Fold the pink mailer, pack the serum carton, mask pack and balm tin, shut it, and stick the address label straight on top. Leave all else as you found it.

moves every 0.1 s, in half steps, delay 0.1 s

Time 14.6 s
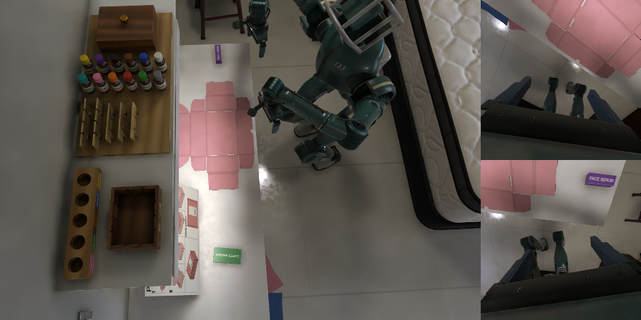C570 R520823502499600500460500591110e530782575 L530818411500600499459500591110e596774375

hold
B501501499
B503505495
B506511491
B510516486
B513521482
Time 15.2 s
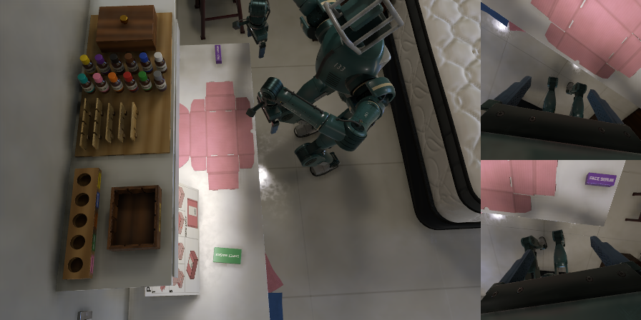C570 R520823501499600500461500592110e530782574 L529818410500600499461501592110e594774373

B516525477
B518529474
B520532471
B522534469
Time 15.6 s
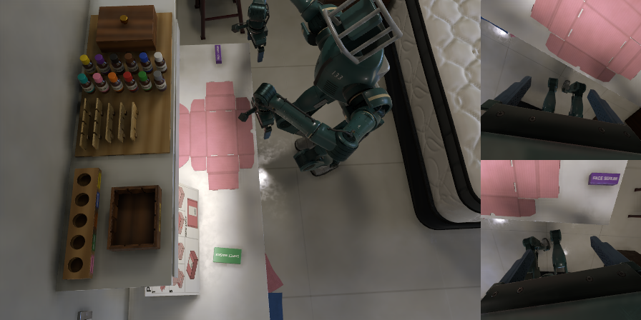C570 R519823496499600500467500594110e534782568 L523818404500600499466501594110e585774364

B523536467
B524537467
B524536467
B523536467
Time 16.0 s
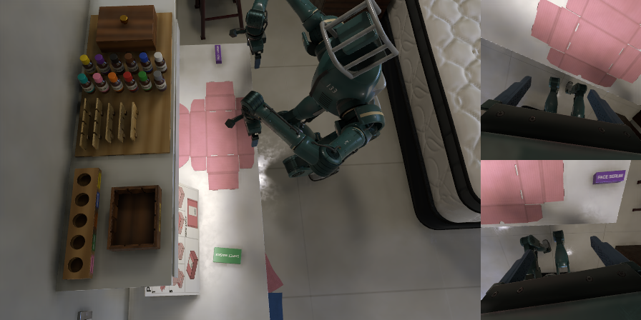C570 R517823488499600500476500597110e539782558 L512818396500600499476501597110e571774350

B522535468
B521533470
B520530473
B517526476
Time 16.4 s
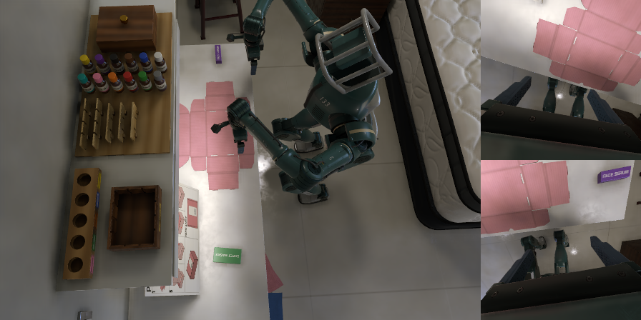C570 R514823480499600500485500599110e543782548 L501818390500600500485500599110e555774338

B514522480
B511518483
B508513488
B505508493
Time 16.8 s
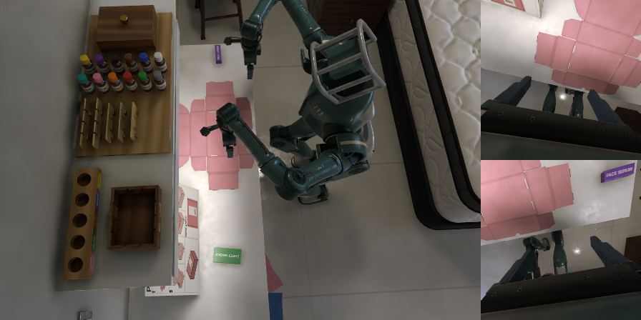C570 R512823476499600500491500600110e545782542 L493818386500600500491500600110e544774331

hold
hold
hold
hold
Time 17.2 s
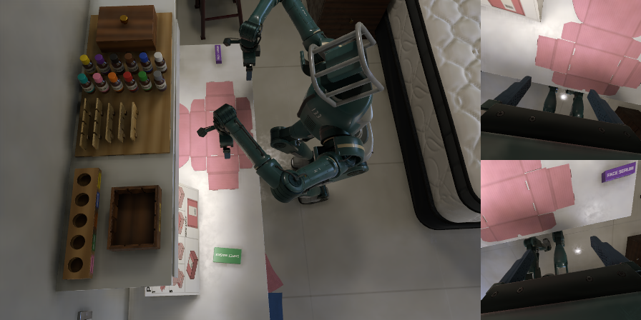C570 R512823475499600500492500600110e545782541 L491818385500600500492500600110e542774330

hold
R464528492499500501490 L477536498501500501488
R428554484499500501480 L453572495503500503476
R411568479497500500500 L440594494
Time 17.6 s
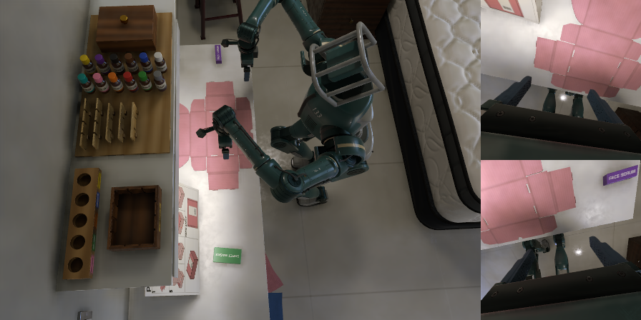C570 R507827474499600499493501600102e544783540 L489823385499600500492500600105e541775330

R413566480497500503482e455516467 L442590496503502503474e472540510
R414566481e457516464 L445586496504502504500e473540508
R413566480497500503489e454520461 L443588494504500504480e474544511
R411566479497500503500 L442590493503500503500e472548515
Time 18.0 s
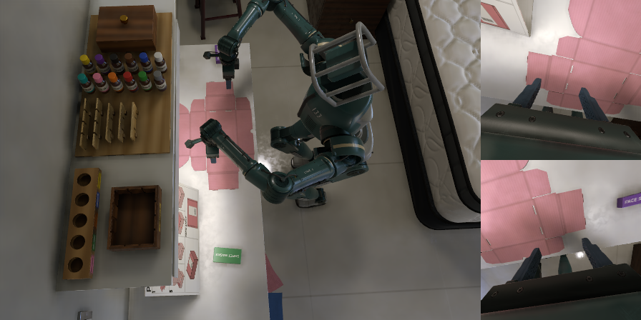C570 R489841469498600498493502600075e534787533 L476842384497600502493497600070e534785332

R411566479496502504489 L443590494503500503486e471550520
R413566480 L445586496502500504500e474550522
R413566480497500503490 L450578495502500504497e476548524
R414566479497500503500 L467552497e485534516
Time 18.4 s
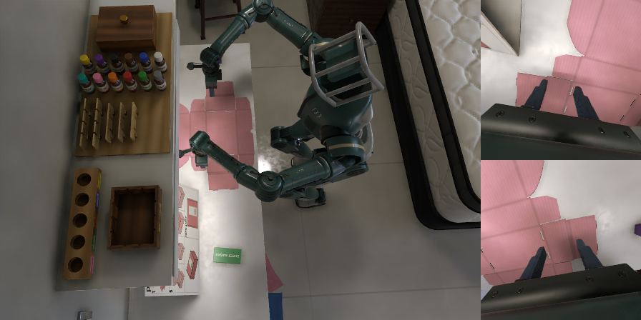C570 R472853465497600496493504600060e524793523 L466859383496600504493496600051e528795336

R423558481497500506500 L486520498e493514507
R448536488 L496502502501500501500
R477514495
L500500500
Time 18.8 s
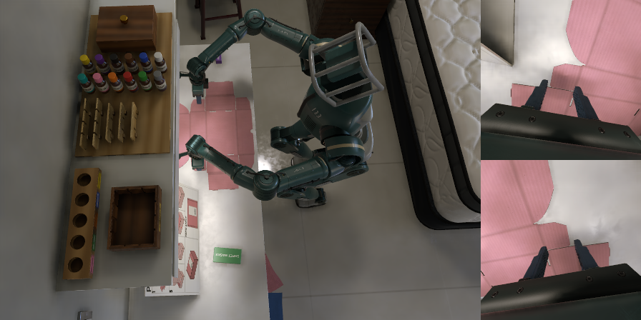C570 R457864462496600495493505600051e517800512 L461866382495600505494495600051e526800338

R499500499
hold
hold
R497536500 L500536497
R496568499 L498568493
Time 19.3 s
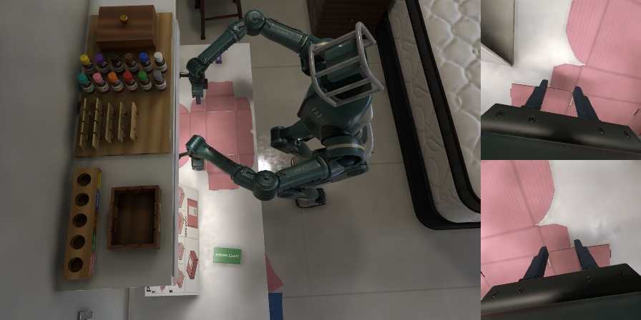C570 R456865461495600494493505600051e517800512 L461866382495600505494495600051e526800338

R497566497 L498568493500500500500e499524499
R498536496 L499536499e497510503
R501512493 L500510508
R502508489 L499504513
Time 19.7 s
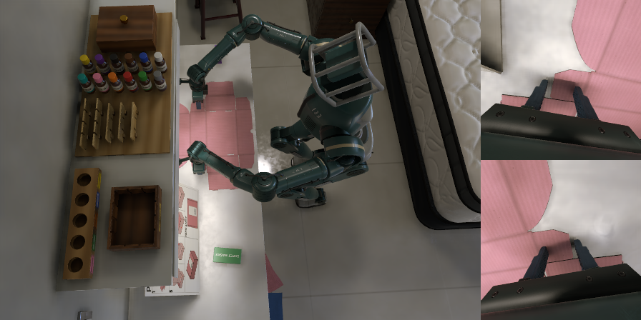C570 R456876461494600495493505600051e515806511 L461877381494600505494495600051e525805338

R502508483 L498502514
R503508481 L498500514
R502508486 L499500513
hold
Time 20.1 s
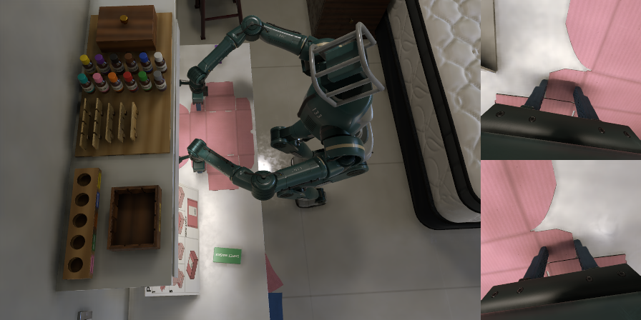C570 R456876459494600495493505600051e515806509 L461877383494600504494496600051e525805340

hold
R502498491 L500496508
R501488493 L500490508
R502478491496500499497 L500480508506500500500
R501472490493500499500 L501472511507500501500
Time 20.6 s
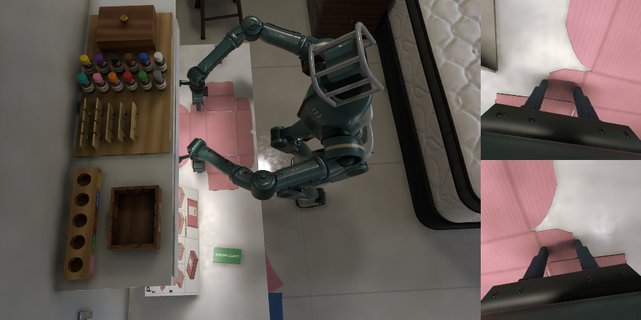C570 R456875459495600496493504600052e515805509 L461877383495600504494496600051e525805340

R502468486487498499500 L501468514513502501500
R501464482482498499500 L499464518518502501500
R502462477476498500500 L500464521524502500500
R503462473473498497500 L500464527526502502500
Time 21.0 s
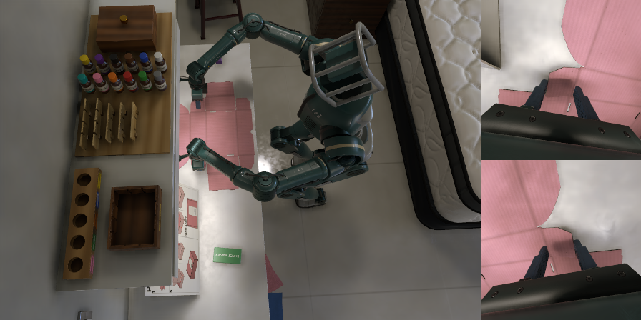C570 R456870458495599491493509599050e516804511 L461871384494599509494491599051e526803338

R503468470473498497500 L500468530527502503500
R503472467474498498500 L500472533527502503500
R503478467474498498500 L499478531526502502500
R502486474477500498500 L500486527523502499500
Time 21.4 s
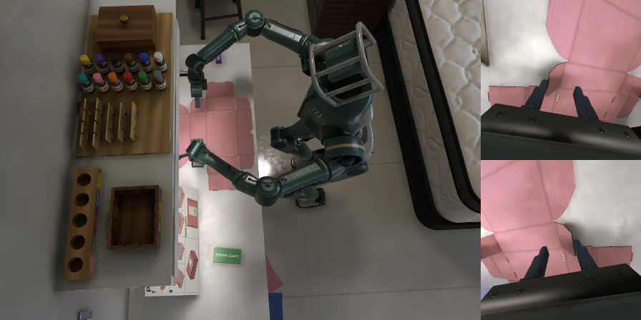C570 R456862454497596474492526596049e517804515 L461864389493596525495474597051e528804334

R501498496483500498500 L500498506517500499500e509506484
R499508518487500499500 L501510482513500501500
R497516533490500499500 L503516467510500501500
R499518537493498499500 L502520462508500500500
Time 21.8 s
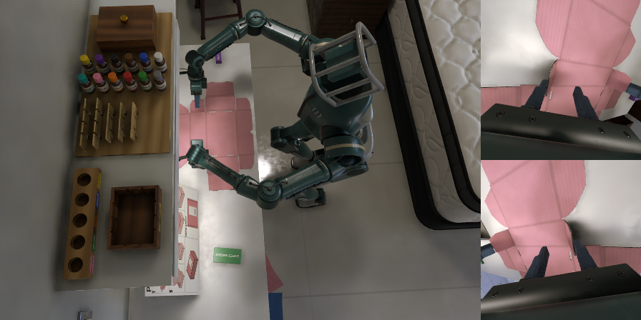C570 R457860452498592461492539592049e519807518 L460861390492592539496461592051e529805330

R498528538e511512521 L502528462
R497538536e508514515 L503538464
R498544523e505518510 L500542479
R500540508e502520504 L500542492
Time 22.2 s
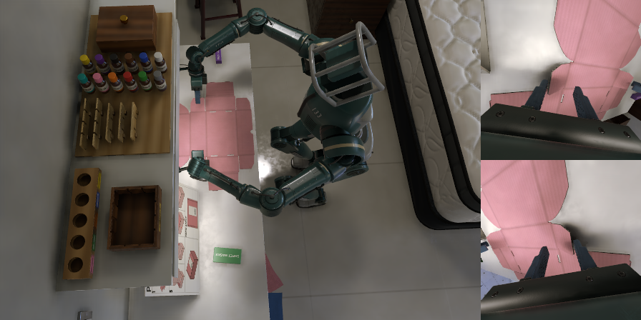C570 R456864459498591458492542590049e521810522 L461866383493590542496457590051e532809326

R502522486496500502500 L498522514503500500500
R503506467492500500500 L499508531507500501500
R502486456487500499500 L498484541511500502500
R502474456487500499496 L498474544513502501495
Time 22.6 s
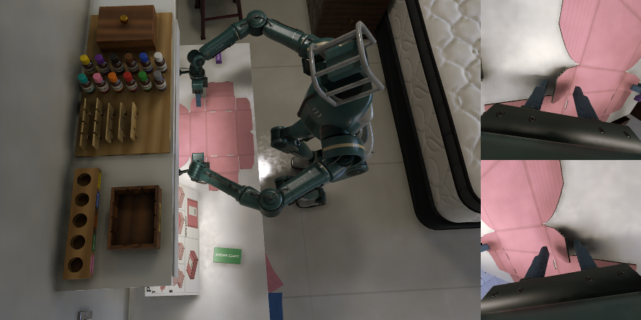C570 R456871458498589455491545589049e521813522 L461873385492589544496455589051e531812326

R503468455 L498468547
R503472452497500500494 L498474550503500500495
R502486450 L498486550
R503498452500500500494e487492472 L497500548500500500494
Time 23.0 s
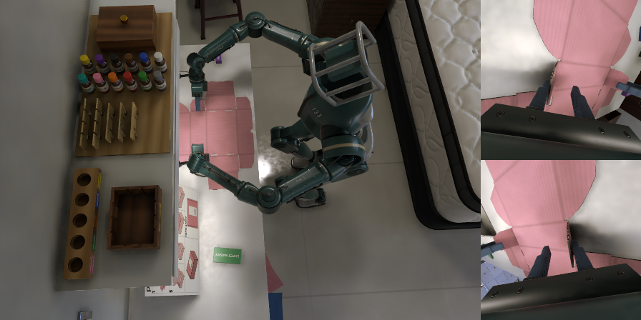C570 R457866450498587450492550586041e519812519 L460867393492587549497450587041e530812329

R502514459e487498475 L496514543e484504529
R503524464e490506478 L497524536e487506523
R503532473 L497530527e491510519
R501530482 L498530517
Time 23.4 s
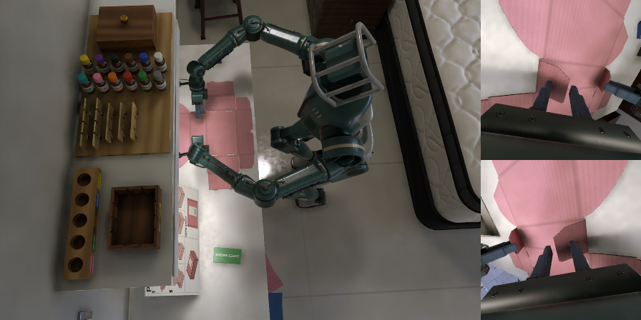C570 R457867439498587450492550586035e516812514 L460869403492587549497450587035e526812335

R500520492 L500520508
R500508497
hold
L500502500
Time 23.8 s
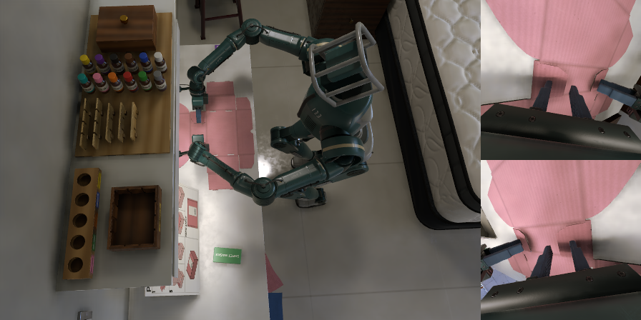C570 R458871437498587450492550586035e516814512 L460873406492587549497450587035e526814337

hold
hold
R500498500 L499498499
R499484507 L501484493
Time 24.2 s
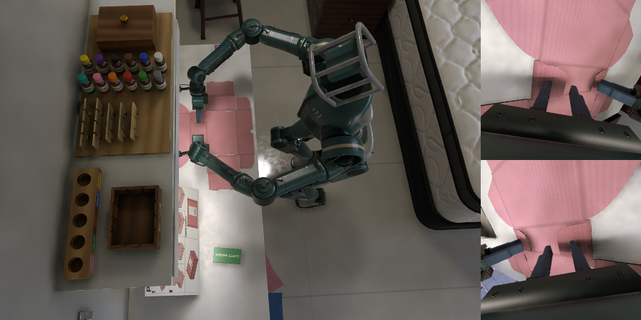C570 R458871437498587450492550586035e516814512 L460873406492587549497450587035e526814337

R498466514503500500505 L499466486497500500505
R498458523510500501500 L502458477490500499500
R497456527518500501511 L503456473482500499509
R497456533524502500500 L503456467474498498500
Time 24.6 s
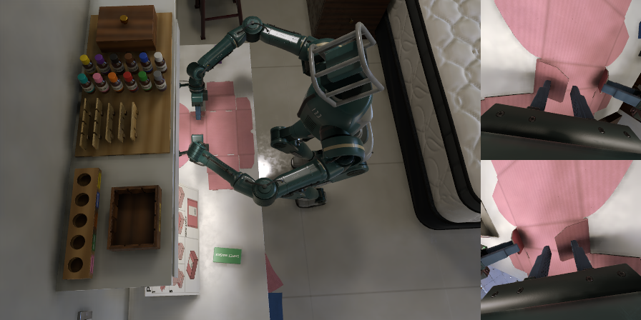C570 R457865440498588453492547588040e516811513 L460867403492588547497453588040e526811336

R502456540528502501503 L505458462472498499500
R517470556531500499500 L523470448470500494500e511452494
R533484573531500496500 L543484431470500492500e520458475
R545500587527500494500 L557500419473498491500e528470458
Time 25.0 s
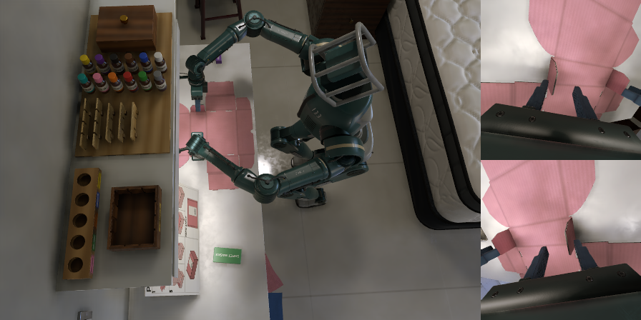C570 R459857448498596471492529595050e517802513 L462859394494596528495471596048e527801336

R551512592524500495500 L563512416477500493503e534482447
R554524592520500496500 L563524416483500495500e541492440
R552532588513500498500e543498566 L561532418487500496500e547500437
R549538585508500500500 L558538421491500498500e548508438
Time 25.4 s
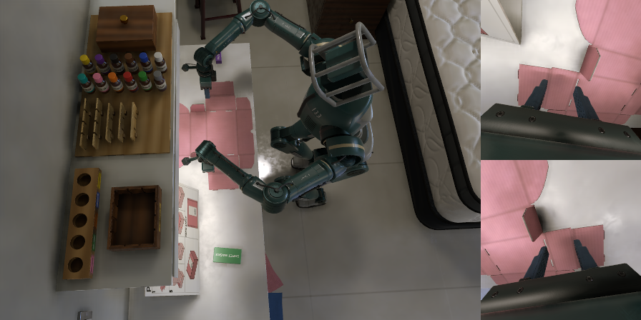C570 R467858465500599487493513599050e524798524 L473860379498599513494487599051e535797325

R546542580508500500500 L554542425491500498500e547510445
R535554559 L541554446493500499500
R520562534504500498500 L523562469
R508554515 L509554487
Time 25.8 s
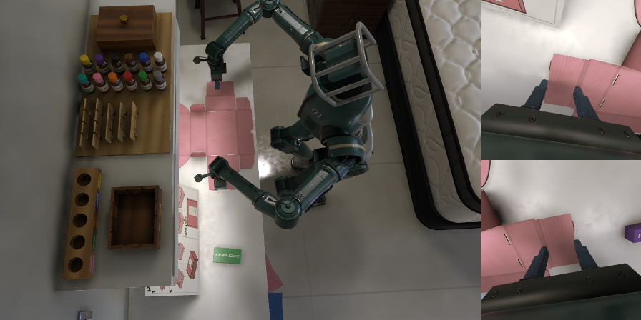C570 R477867482500600493493507600050e533801537 L485868363499600507493493600051e544799313

R501532501 L501532496
R500512494 L499512507
R501504487 L499504513
R502502483 L499504518
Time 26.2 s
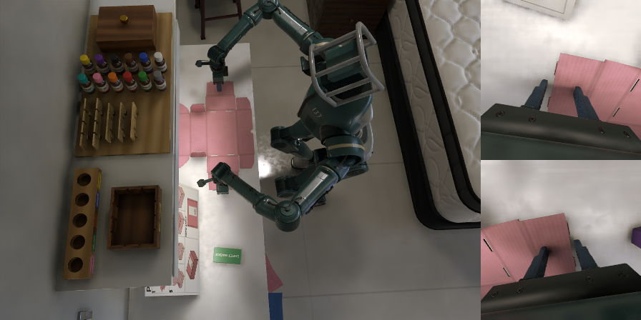C570 R479876485500600495494505600051e532804537 L487877360499600505493495600052e544802313

R501502482 L500504521
L499504516
R500502494 L499504510501500499497
hold
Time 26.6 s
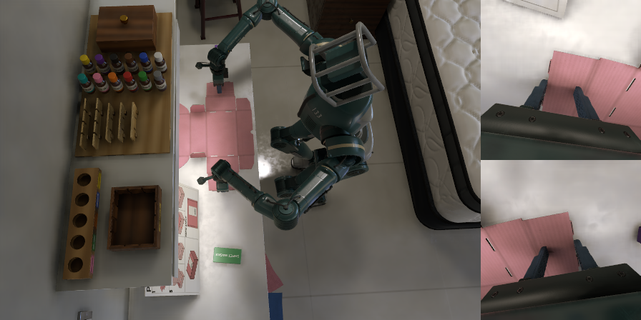C570 R479876483501600495494505600051e531804536 L487877362499600504493496600052e543802314

hold
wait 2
R500496494 L499496510
R500488494 L499488510
R500478492496500502500 L501478511504502501500
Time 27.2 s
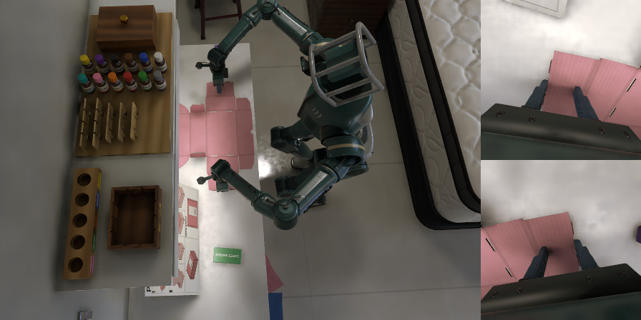C570 R479876483501600496494504600051e531804536 L487877363500600504493496600050e543802314

R501472487493500502500 L499472513507502501500
R501468484489498501500 L499468516513500501500
R501466482484498499500 L498466520516500501500e508492494
R500464479480500498500 L500464524520500502500e510492492
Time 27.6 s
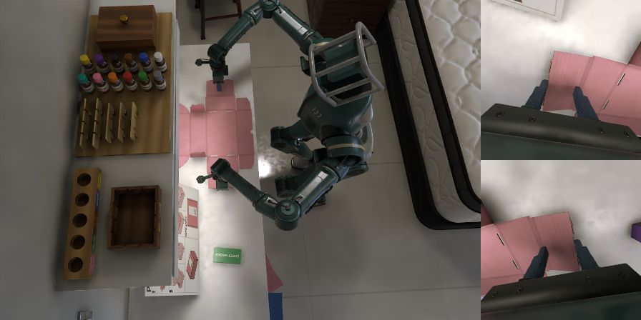C570 R479870482500600492494508599052e533802537 L487872363500600508493492599050e544801313

R502464474477500498500 L500464527523500502500
R501468472477500498500 L499468528523502502500
R501472469477500498500 L499472531523502502500
R501478469477498498500 L497476533523500502500
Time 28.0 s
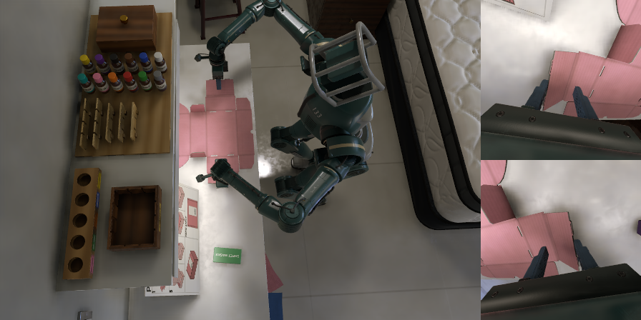C570 R479862478501598479494521598051e535802539 L487864367499598521494479598050e547800311

R502484474477498498500 L499482528523500502500
R500504500480500498500 L500504500521502500500
R498526526482500499500 L502526474520502499500
R498542538482500499500 L502542462518500501500
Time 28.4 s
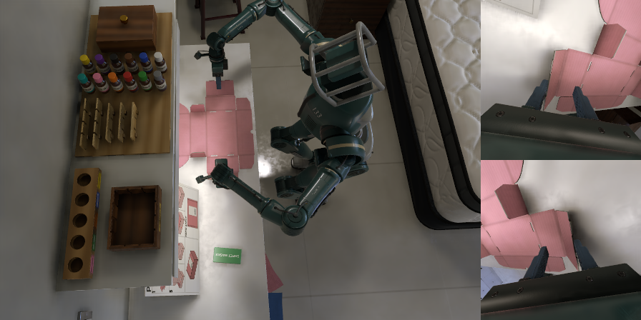C570 R479860477502594466494534594051e537803541 L486862368498594534494466594050e549801308

R497548536483500498500 L501546466517500502500
R498544523487500499500e512518511 L500544476513500501500
R499536510492500500500 L500536492508500500500
R501520490493500499500 L499520513507500501500
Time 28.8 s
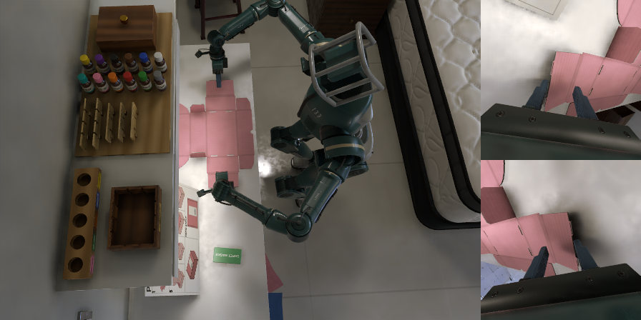C570 R479869483503590457494543590050e541809545 L487871362497590543494457590049e554808304

R501500472493500499500 L497498530507500501500e492494506
R500470465494500500500 L499470534506500500500
R503446464 L497446536
R502432462 L498434538
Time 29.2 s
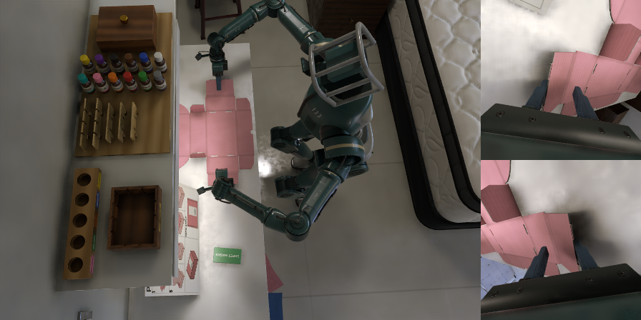C570 R479867478503588453494547588050e540809545 L486869368497588547494453588049e553808305

R503430455 L498428544
R505434447e481468480 L498434552
R503440443e479464476 L499442558
R503454438e475472471 L497454562
